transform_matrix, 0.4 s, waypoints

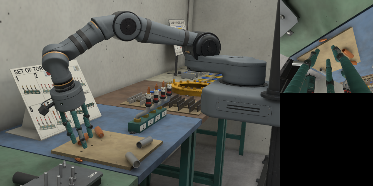R 532 229 61, -11 -34 -94, 98 15 -16, 51. Base. Camera -125 1228 475, 40 -89 -21, -91 -42 3
matrix: -0.195 0.975 -0.105 0.532 0.930 0.149 -0.337 0.229 -0.313 -0.163 -0.936 0.061; gripper: 0.051
base: 0.000 0.000 0.000

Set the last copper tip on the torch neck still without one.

matrix: -0.240 0.966 -0.098 0.536 0.918 0.193 -0.346 0.253 -0.315 -0.173 -0.933 0.044
